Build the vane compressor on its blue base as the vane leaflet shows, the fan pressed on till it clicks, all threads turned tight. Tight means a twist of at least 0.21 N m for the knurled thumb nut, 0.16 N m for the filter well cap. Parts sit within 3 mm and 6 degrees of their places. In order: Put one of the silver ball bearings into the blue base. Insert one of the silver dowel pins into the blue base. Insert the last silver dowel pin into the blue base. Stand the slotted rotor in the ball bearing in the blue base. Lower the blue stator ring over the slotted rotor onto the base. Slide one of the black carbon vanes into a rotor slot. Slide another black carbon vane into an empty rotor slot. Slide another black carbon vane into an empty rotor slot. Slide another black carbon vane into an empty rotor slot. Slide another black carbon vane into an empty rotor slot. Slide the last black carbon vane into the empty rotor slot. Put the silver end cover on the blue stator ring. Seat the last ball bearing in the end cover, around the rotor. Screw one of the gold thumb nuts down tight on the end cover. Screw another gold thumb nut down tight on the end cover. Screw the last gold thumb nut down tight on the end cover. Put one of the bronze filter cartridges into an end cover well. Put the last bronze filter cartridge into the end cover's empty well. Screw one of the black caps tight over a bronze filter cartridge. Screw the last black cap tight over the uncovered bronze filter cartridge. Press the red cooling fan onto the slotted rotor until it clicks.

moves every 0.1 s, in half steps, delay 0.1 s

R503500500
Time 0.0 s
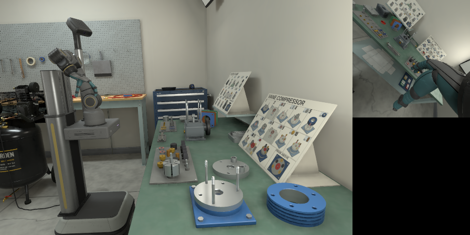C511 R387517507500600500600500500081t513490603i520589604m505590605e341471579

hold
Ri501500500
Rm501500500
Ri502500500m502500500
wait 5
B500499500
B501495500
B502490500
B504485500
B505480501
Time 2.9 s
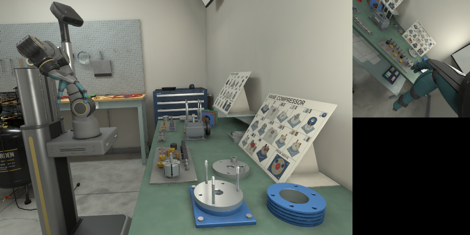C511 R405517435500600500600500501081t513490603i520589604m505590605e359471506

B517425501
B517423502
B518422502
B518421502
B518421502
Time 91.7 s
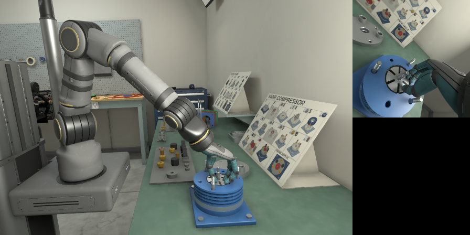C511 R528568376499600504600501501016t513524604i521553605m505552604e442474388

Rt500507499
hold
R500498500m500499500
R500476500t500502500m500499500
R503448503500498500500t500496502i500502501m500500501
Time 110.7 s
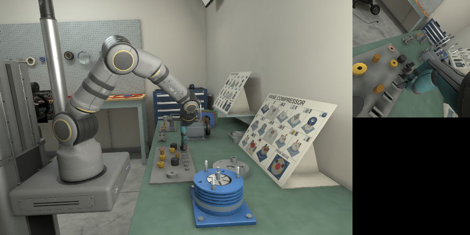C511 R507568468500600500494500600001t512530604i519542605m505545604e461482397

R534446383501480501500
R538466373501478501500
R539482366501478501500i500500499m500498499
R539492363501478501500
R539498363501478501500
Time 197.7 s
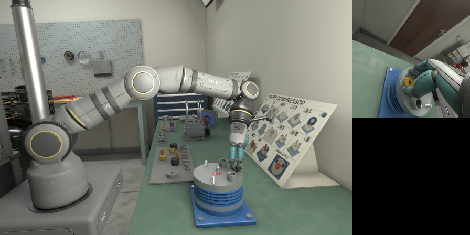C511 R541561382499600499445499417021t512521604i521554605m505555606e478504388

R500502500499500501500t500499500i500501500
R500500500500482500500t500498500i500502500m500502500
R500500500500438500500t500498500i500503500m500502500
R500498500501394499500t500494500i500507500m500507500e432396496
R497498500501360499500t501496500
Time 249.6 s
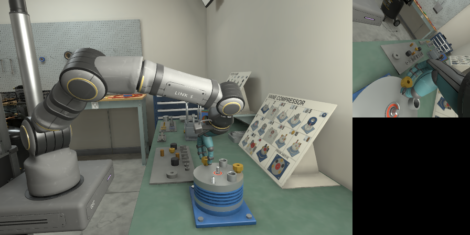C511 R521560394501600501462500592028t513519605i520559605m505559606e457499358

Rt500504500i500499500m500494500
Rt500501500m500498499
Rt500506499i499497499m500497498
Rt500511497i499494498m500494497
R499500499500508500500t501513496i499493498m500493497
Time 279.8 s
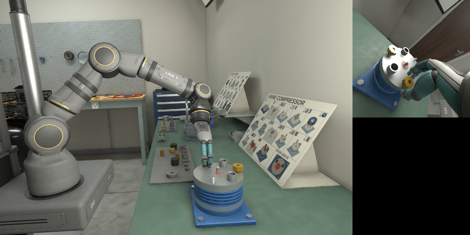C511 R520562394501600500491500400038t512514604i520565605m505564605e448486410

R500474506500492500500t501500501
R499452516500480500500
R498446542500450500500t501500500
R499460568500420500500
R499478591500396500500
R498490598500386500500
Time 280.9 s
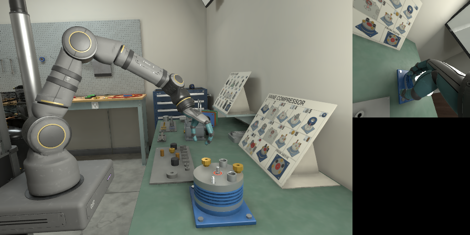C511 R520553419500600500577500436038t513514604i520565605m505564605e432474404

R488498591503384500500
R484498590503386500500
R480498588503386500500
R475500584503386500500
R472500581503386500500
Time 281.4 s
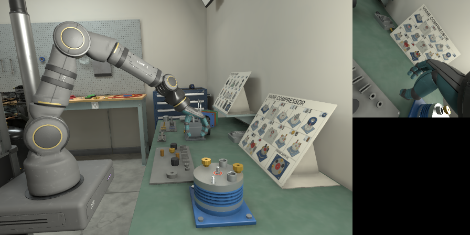C511 R517553439499600500599501514038t513514604i520565605m505564605e430472398

R468498580503386500500
R465496580503384500500
R460494580504384501500
R455496576506384503500
R451496575504384504500
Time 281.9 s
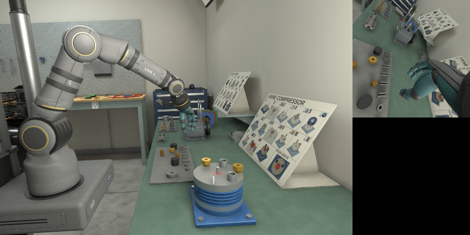C511 R509554457501600498550502587038t513514604i520565605m505564605e441476391

R448498572503384503500
R448506572503384503500
R448518569503386503500
R453544563501396501500
R459570555501408501500
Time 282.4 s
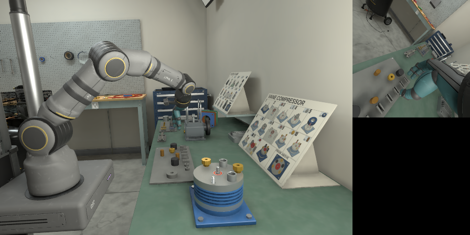C511 R499554473500600499469501595038t513514604i520565605m505564605e457489394

R467590540500432500500
R478598526500454500500
R488592513500476500500
R494578506
R499550501500496500500
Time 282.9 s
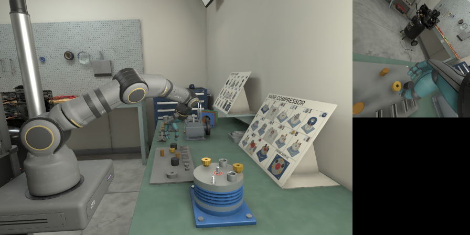C511 R492572482500600500429500570038t513514604i520565605m505564605e466506406

R500524500
hold
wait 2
R500498497
R500500497
R500512497
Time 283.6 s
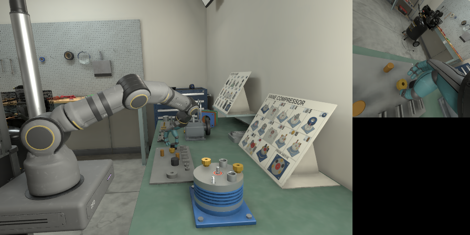C511 R492578482500600499427500569038t513514604i520565605m505564605e467509407

R500524497
R499532499501502501500
R499530499
R499520499
R500510497
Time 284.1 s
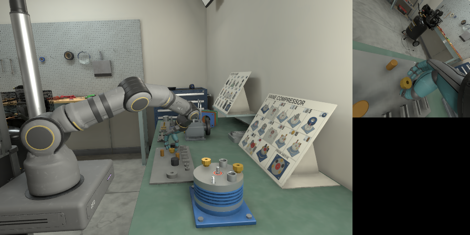C511 R492583482499600500428500569038t513514604i520565605m505564605e468511407

hold
hold
Rt500502500i500498500m500497499
Rt500505500i500496500m500495499
Rm500495500
Rt500504500i500496500m500496500
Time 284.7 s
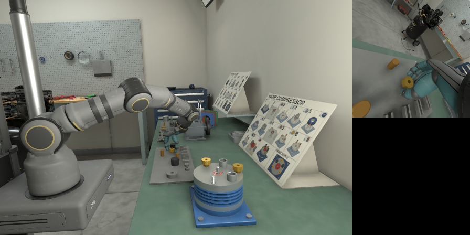C511 R492584482499600500428500569033t513516604i520563605m505561605e468512407

Rt500504500i500496500m500496500
Ri500496500m500495500
Rt500503500i500496500
Rt500499500i500496500m500501500
Ri500496500
Rt500503499i499500500m500498499
Rt501510498i499498499m500495499
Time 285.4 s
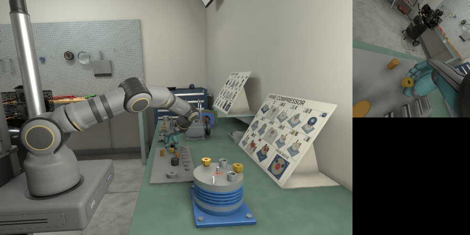C511 R492584482499600500428500569025t513519604i520556605m505558605e468512407

Rt501511498m500494499
Rt501508498m500496499
Rt500509498i500496499m500495498
Rt500510498m500494498
Ri499495499
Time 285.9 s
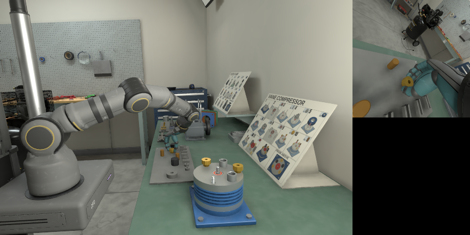C511 R492584482499600500428500569022t513521604i520557605m505556605e468512407

hold
hold
R500474497
R501446496
R504412484
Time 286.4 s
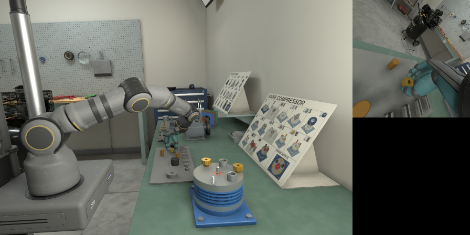C511 R492584482499600500428500569022t513521604i520556605m506556605e468512407

R506390470500502500500
R514386444500504500500t501512497m499494498
R519394425500506500500t501514497i500494499m499493498
R526414400500508500500t502515496m499492497
R528432386500510500500m500492497
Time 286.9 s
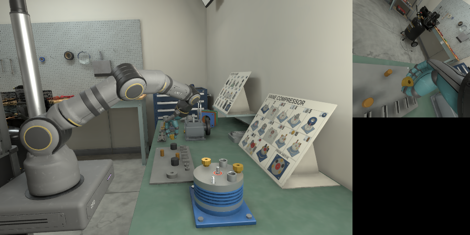C511 R494564475500600500429500571022t513522604i520556605m505556605e464500400

R531450375500512500500t501516496i499492498m500490497
R532464370499512501500
R535478368499512501500
R533488366499510501500
R535494365499512501500
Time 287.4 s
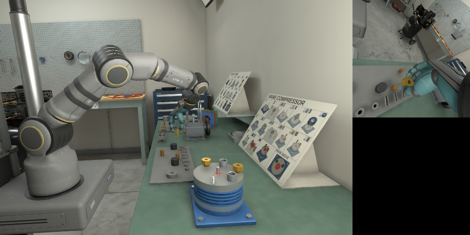C511 R500553450500600500435500576021t513522604i521555605m505555605e459491385

R533496366499512501500
R535500365499512501500
R535500365500512500500
R535500365500512500500
R533498366500512500500
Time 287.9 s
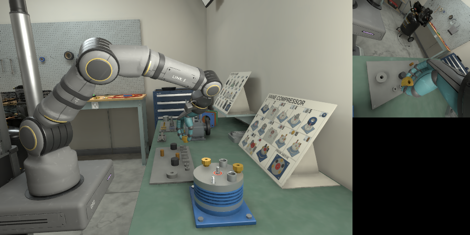C511 R507552425500600500441500581021t513522605i521555605m505555605e455488373

R533498366499510501500
R533500366499512501500
R533500366499512501500
R533500366500512500500
R533500366500512500500
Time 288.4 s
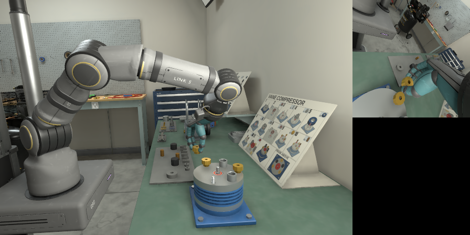C511 R515552394499600500449499586021t513522605i521555605m505555605e455492364

R534502372500510500500
R526514398497508500500
R518526429497506500500
R509524464
R504514484
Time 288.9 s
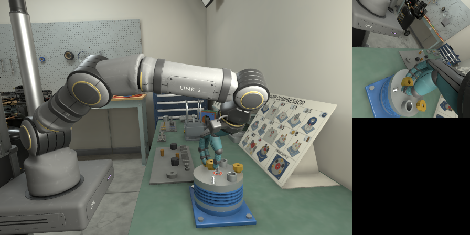C511 R521554371499600500455499589021t513522605i521555605m505555605e458500358

hold
hold
hold
R500502500501500499500
R500508500504502498500
R500514500
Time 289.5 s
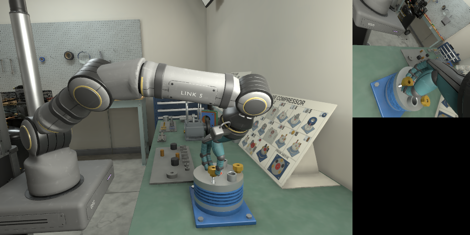C511 R521556369500600500456500590021t513522605i521555605m505555605e459502357

R499516501504500498500
R500518500501500499500
R500518500
R499514499
hold
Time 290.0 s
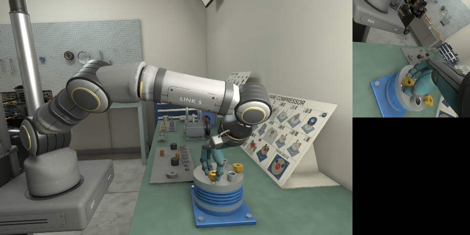C511 R521560369500600502457498590021t513522605i521555605m505555606e459502356

hold
hold
R500500500500548500500t500515496i498494498m500491496
R500500500500598500500
R500500500500638500500e398406480
R500500500500652500500
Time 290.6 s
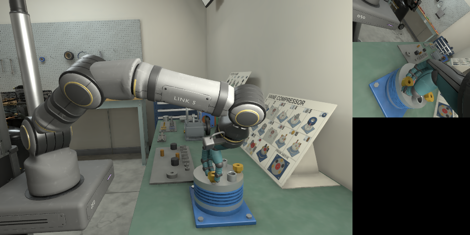C511 R521560369501600502467499594021t513522605i520555605m505555605e454498354

R500500500501654501500t501514497m500492497
R500502500501656501500
R500502497500654500500i500495499
R500502497500650500500t502514496
R500502497499626499500t503514496
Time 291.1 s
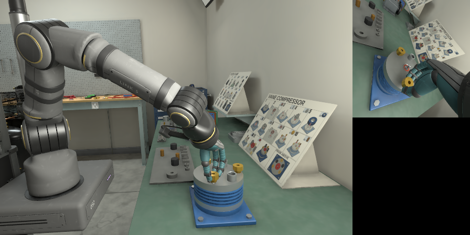C511 R521560369501600500575499566021t511521605i520555605m505555605e434478361

R500502497499600499500
R499502499499580499500
R499502499500570500500
R500502500500568500500
R500502500500568500500
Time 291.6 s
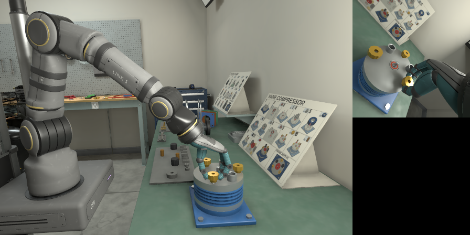C511 R521560369501600499600499496021t512523604i521556605m505556605e429472379

R500502500500568500500
R500502500497570500500
R501502499496576502500t502512497i498493498
R501502499496600502500
R503502497496626502500
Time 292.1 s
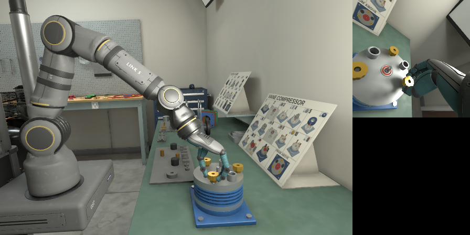C511 R521560369501600500586499449021t512523604i521556605m505556605e431472390

R503502497496644502500
R501502499496652502500
R501502499497654503500
R500502500497654503500
R500502500500654503500
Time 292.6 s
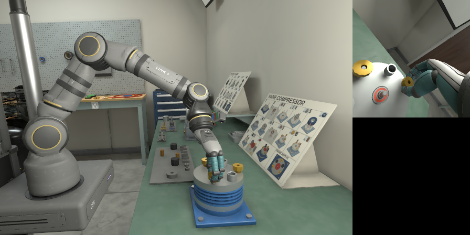C511 R521560369500600499506499400021t512521604i520555605m505554605e446481402

R500502500500644503500
R500502500500604503500
R500502500499562504500t503510498i500497499m500495498
R499502501500528503500t501503500i500499500m500498500
R500502500500512503500t500499500i500501500m500501500
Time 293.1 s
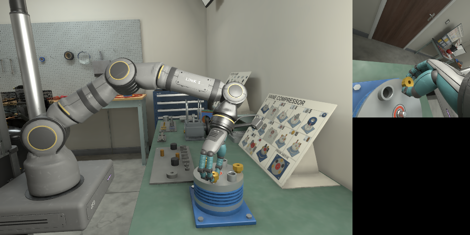C511 R521560369499600500428499430021t511521604i520555605m505555605e463499400

R500500500500498503500t500498500i500501500m500501500
R501500501499476501500t500498500i500502500m500502500
R500500500500432500500t500498500i500503500m500502500
R500498500500390500500t501496500i500506500m500507500
R497498500500360500500t501497500m500507500
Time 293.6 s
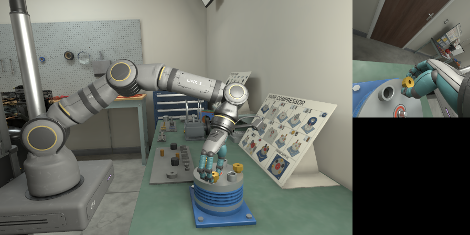C511 R521561368498600500431499428026t511518605i520557605m505557605e462498401

R499498501500346500500m500505500
R499498501500342500500
R500500503500342500500
R500500503501342499500
R499500504501348499500
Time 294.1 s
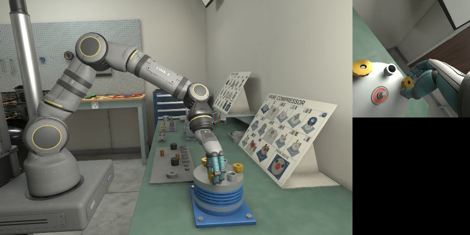C511 R521561368499600499528499404035t512515605i520562605m505563605e442479401

R499498501501370499500
R500496500500396497500
R501496499499414499500
R501498496500422500500
R501498496500424500500
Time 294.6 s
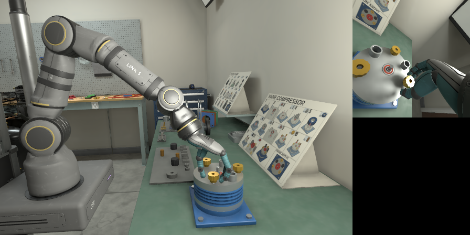C511 R521561369500600499593500462035t512515605i520562605m505563605e431472388

R501496496501424499500
R504496498501424499500
R506496500503422497500
R506496500503402500500
R504496501503378500500
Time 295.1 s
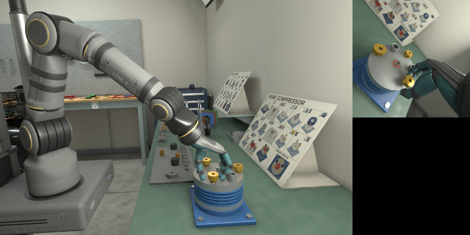C511 R520561369499600498600501509035t512515605i520562605m505563605e430472375

R503496500503356500500
R501496499504346498500
R500498497503342500500
R500500497501342501500t501503500m500498500
R500502497500344503500t501507500i500496501m500495500
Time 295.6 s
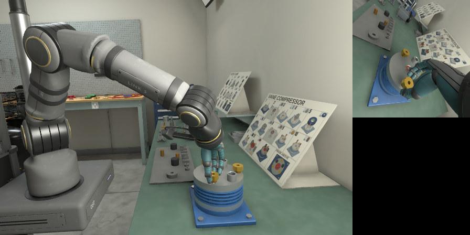C511 R521560369501600499553500585035t512515605i520562605m505563605e441484358

R500502497500348503500m500495500
R498502496500384503500t500505500i500496500m500495500
Rt500499500i500494500m500495500
R499500499499474501500i500493500m500495500
Rt500503499i500499499m500499499
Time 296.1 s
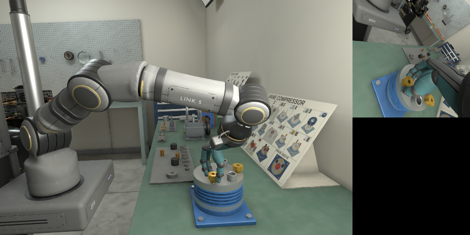C511 R521560369501600500453500588025t513520605i520558606m505557605e459503357

Rt500509498i499498498m500498498
Rt501514497i499496498m500496498
Rt501514497i499493499m500494498
R499498499500504500500i499493499m500493498
R499498501500540500500
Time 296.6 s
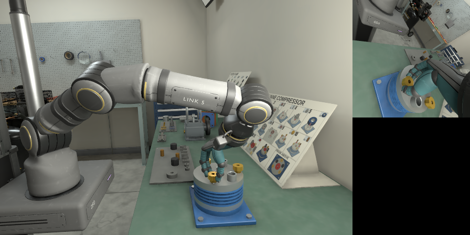C511 R521561369501600500451501587022t513522604i520557605m505557605e460503358

R500498500500588500500i499493498
R500498500500630500500
R500498500501650501500
R500498500501656501500
R500500500501656501500
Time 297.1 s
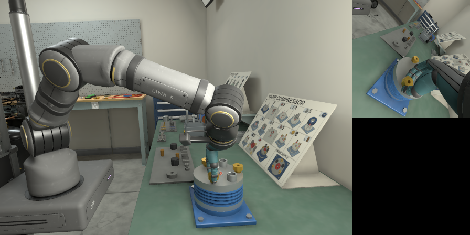C511 R521561369500600499519501598021t513522605i520556605m505556605e448491355

R499500499500656500500
R499500499500654500500
R499500499499638499500
R499500499499614499500
R499500499499592499500
